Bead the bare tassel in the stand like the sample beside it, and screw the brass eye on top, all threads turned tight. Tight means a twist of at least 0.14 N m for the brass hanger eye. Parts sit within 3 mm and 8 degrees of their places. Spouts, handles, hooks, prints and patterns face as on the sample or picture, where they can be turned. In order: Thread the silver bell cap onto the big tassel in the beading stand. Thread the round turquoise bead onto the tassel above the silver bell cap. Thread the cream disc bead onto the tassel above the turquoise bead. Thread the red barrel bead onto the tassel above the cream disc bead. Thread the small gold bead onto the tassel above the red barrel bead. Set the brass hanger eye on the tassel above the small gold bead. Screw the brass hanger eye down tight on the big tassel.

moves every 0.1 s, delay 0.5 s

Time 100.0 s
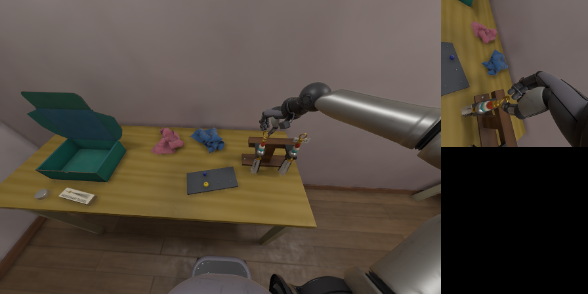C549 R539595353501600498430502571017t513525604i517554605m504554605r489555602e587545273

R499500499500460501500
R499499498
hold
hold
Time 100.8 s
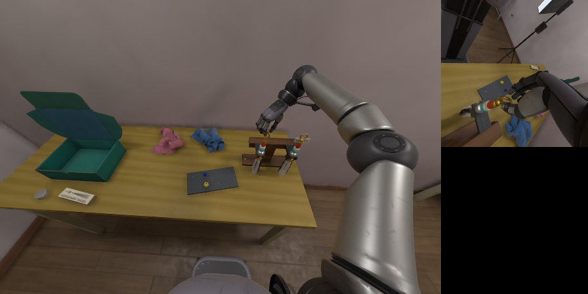C549 R540596352500600499412500453017t513525604i517554605m504554605r489555602e569556293

R499500497500568500500t500504500i500496500m500495500r500495500
R497499498500569501500t500499500i500496500m499500500r500495500e535483455
R496500500501569501500i500495500m500500499r500495500
R496500500501567501500i500495500r500495500
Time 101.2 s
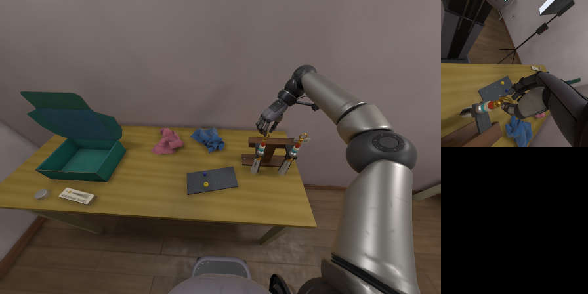C549 R540597352501600500407501463015t513525604i517553605m504553605r489553602e575555290

R496499500501564501500i500495500r500496500
R496499500501562501500t501503500i500498500r500498500
R497499500500562501500t501509498i500497498m500497499
R499499501500564501500t502515496i500495497m500495499
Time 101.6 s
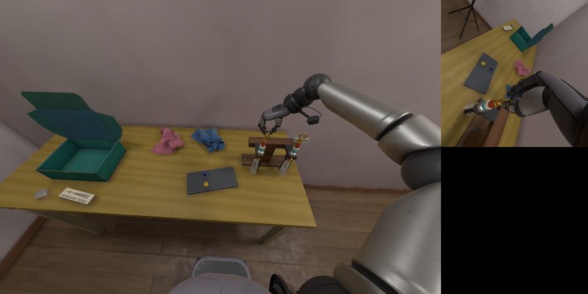C549 R540597353502600499407502538010t512527604i517548605m503550606r489547602e587549276

R500499501500567500500t502516494i500493496m500494498e411442501
R501498502501568500500t502514495i499492497m500494498
R501498502501569499500m500494498r500499500
R500498502501569500500e425495519
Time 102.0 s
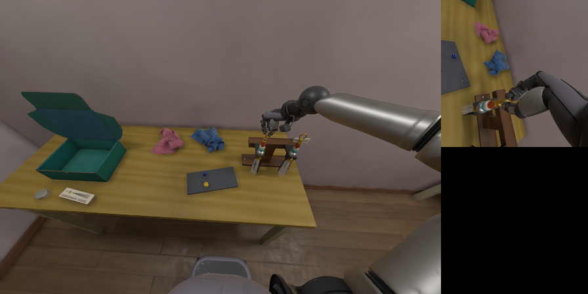C549 R538597353501600499457502590008t512526604i517544605m504551605r489543602e580532269

R500499501501569500500i499490496m501494498r500498500
R499499500501569500500e451518529
R499499500500569499500
R498499499500554499500
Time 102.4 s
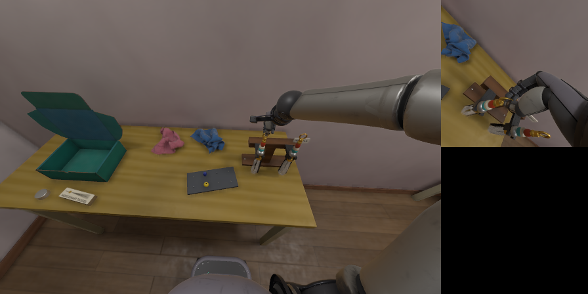C549 R539597353500600498522502598002t512531603i518543604m503550605r489543602e558518269

R498499499500532499500
R499499498500513500500
Rt502509497i501493497m500496498
hold
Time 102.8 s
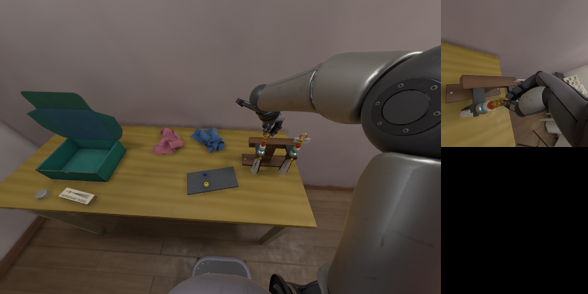C549 R540597354499600500590501543002t512531604i516543605m504548605r489541602e533520278

hold
hold
R499498499500497500500t501507498i500496498m500498499
R499497499500492500500t500502500i500499500m500499500
